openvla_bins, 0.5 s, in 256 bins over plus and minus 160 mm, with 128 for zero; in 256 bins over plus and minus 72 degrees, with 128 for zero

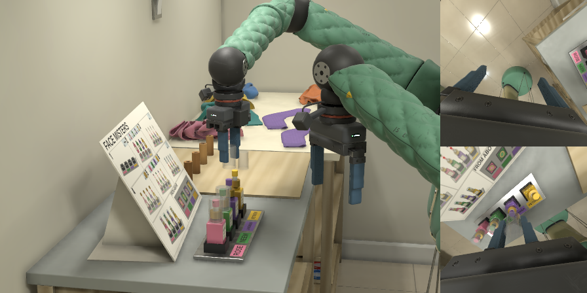R 22 20 1705, 2 96 27, 60 -22 77, 31. L 204 72 1296, 1 97 26, -41 -23 88, 110. Camera 642, -1 -97 -26

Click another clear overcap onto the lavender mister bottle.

127 131 125 128 128 128 51 128 128 128 128 128 128 255
